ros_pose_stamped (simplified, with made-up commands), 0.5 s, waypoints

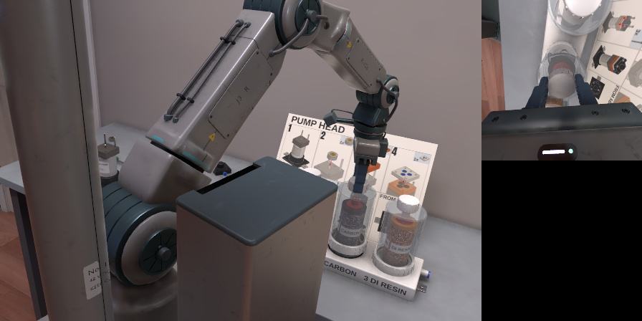R 11 -581 1027, 1 0 -100, 49 -87 0, 42. Base. Camera -351 276 1497, 58 -69 -44, -75 -66 6
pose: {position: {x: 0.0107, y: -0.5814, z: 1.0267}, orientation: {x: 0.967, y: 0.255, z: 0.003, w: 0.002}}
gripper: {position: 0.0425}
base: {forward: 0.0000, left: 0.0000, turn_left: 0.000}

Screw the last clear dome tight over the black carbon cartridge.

pose: {position: {x: 0.0098, y: -0.5818, z: 1.0232}, orientation: {x: 0.959, y: -0.283, z: 0.003, w: -0.001}}
gripper: {position: 0.0338}
